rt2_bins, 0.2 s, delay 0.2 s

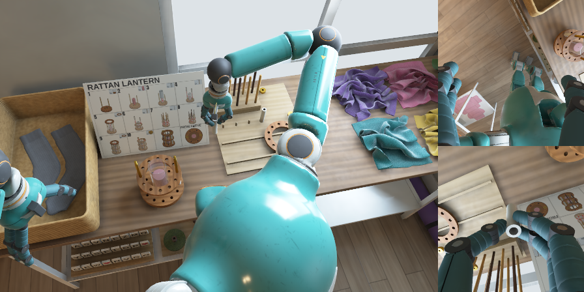R 344 -287 236, 2 1 -100, 83 56 2, 7, tips 0 -12 145, 12 10 147, -12 12 146. L 327 273 496, 0 -1 -100, 27 -96 1, 126, tips 0 75 145, 12 -74 147, -12 -74 147. Base. Camera -57 245 1162, 30 -42 -85, -78 -63 4

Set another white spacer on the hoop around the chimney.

0 131 160 142 130 128 139 255 128 128 128 128 128 128 128 128 128 128 128 128 128 128 128 0 128 128 128 128 128 128 128 128 128 128 128 128
